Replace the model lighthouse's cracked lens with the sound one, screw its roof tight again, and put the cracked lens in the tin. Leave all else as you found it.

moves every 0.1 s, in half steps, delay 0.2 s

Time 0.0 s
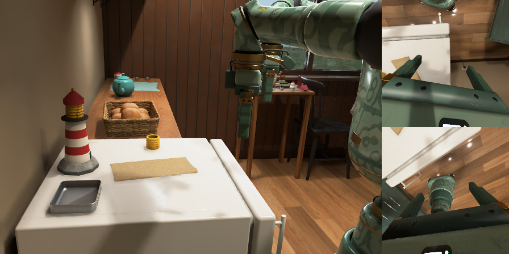C517 R563554502500600500512500599110e592485567 L531555419500600500487500401110e565502355

hold
R500500498
R501500494498504500500
R501502488494508500500 L502498500
R501506480488512499500
R501506471484518498500e497512503
R501508465481524495500e498514501
R501506457477530494500e498518501
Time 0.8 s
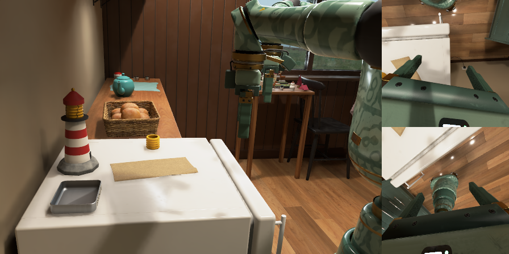C517 R563555499500600495518505598110e592488567 L531555419500600500487500401110e565502356

R501506449473536491500e497526503
R502504443468540488500e499534506
R499500438465546485500e500536506
R496494435462552480500e502538507
R495488431457556473500e502542507
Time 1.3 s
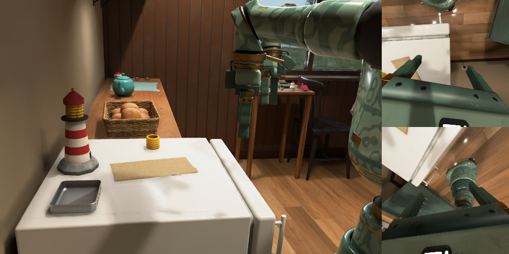C517 R563557487503596472547523585110e591493568 L531555419500600500487500401110e565502355

R493484430453562465500e504548507
R486476432452566461500e507550506
R480468435448568454500e509548506
R474462442446568445500
R465456452444570438500
